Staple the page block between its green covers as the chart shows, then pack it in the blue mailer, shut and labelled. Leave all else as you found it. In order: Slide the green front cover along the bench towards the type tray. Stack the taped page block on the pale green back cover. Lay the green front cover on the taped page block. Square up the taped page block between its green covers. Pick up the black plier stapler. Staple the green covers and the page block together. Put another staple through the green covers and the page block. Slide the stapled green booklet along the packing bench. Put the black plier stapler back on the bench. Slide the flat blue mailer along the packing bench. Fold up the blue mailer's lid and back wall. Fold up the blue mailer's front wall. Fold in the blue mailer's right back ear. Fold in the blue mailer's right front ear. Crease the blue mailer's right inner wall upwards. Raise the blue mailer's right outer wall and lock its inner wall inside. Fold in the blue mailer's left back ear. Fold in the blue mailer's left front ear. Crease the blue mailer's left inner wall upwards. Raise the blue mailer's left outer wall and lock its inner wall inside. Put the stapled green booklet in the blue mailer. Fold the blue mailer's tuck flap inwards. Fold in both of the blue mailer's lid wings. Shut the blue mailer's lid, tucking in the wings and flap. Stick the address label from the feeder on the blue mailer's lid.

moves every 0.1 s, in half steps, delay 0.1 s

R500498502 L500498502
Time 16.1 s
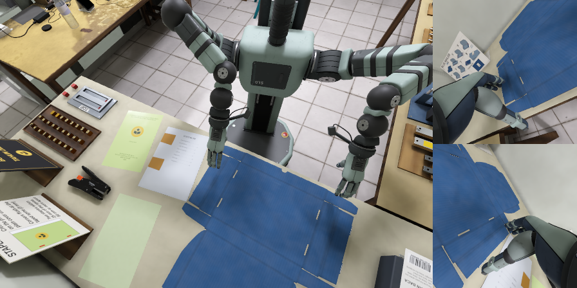C561 R491670334501600500475500403081t513490603i518589604m503590605r489590602e463592410 L585673309500600500526500597081t513510603i518411604m503411605r489410602e644612374

R500494502 L500494502
R500484502e500486498 L500484502e498484498
R497470504e499470496 L498468502e498468498
R497456504e498460498 L497454504e498458498
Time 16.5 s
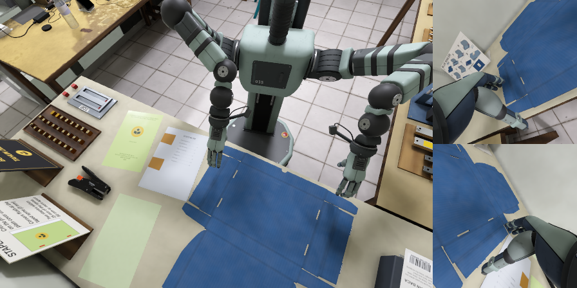C561 R492667334501600500475500403081t513490603i518589604m503590605r489590602e463591411 L585671309500600500526500597081t513510603i518411604m503411605r489410602e644611374

R497446504e502456502 L499446504e498454500
R500446502e502456502 L500446502e498454502
R500456502e500460498 L500456502e496458499
R500460502e501462496 L500460502e498460498
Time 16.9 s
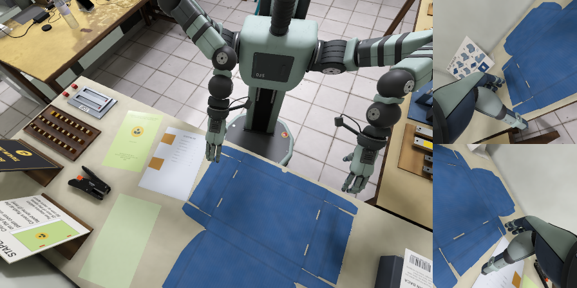C561 R491656334501600500475500403081t513490603i518589604m503590605r489590602e463581411 L585660309500600500526500597081t513510603i518411604m503411605r489410602e644601374

R500462502e501462496 L500460502e498460498
R500460502e500460498 L497458504e498460498
R500458502e500460498 L497458504e498458498
R497458504e500460498 L499460504e498460498
